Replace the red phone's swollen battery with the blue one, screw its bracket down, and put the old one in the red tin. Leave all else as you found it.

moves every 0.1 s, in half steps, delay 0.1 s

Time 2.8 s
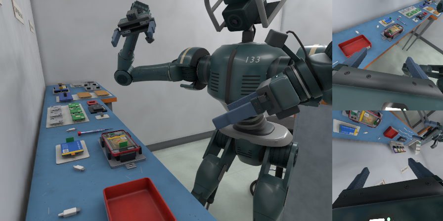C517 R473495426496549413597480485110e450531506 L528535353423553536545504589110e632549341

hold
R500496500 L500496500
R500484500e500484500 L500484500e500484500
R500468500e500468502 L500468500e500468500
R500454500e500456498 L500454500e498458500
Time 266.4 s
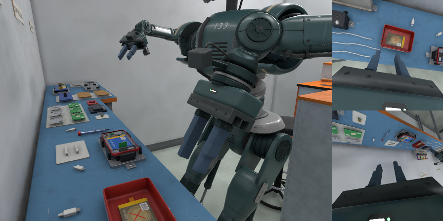C517 R455511482468557424592500461032e522489579 L509546326454587480459500591040e609498329

hold
hold
hold
hold
hold
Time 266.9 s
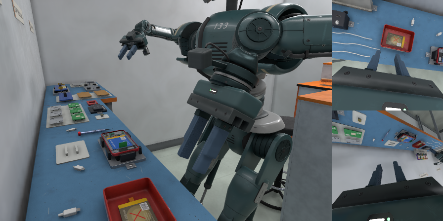C517 R455511482468557424592500461032e522489579 L509546326454587480459500591040e609498329

done
